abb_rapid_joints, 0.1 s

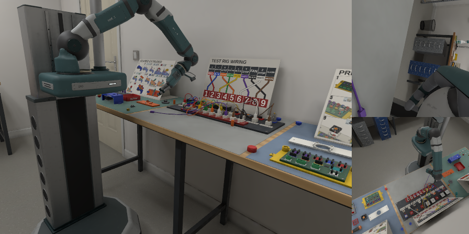R joints -72 49 87 93 112, 160 379 113, -67 -26 -69, 49 -85 -16, 9, tips 15 29 124, 15 64 125, 6 43 74. Torso joints 641. Base. Camera 948 -385 297, -64 72 -27, 74 67 3
MoveAbsJ [-71.5,49.2,87.5,93.0,112.3], vmax, fine, tool0;
g_MoveTo 9.4;
Set_thumb [15.2,29.5,124.2];
Set_index [15.1,64.4,125.2];
Set_middle [6.1,43.3,73.9];
Set_torso [641.4];
Set_base [0.0,0.0,0.0];

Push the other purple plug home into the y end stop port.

MoveAbsJ [-75.5,56.0,84.6,95.6,115.3], vmax, fine, tool0;
g_MoveTo 9.5;
Set_thumb [15.0,28.9,124.3];
Set_middle [5.7,43.6,73.7];
Set_base [0.1,0.0,0.0];
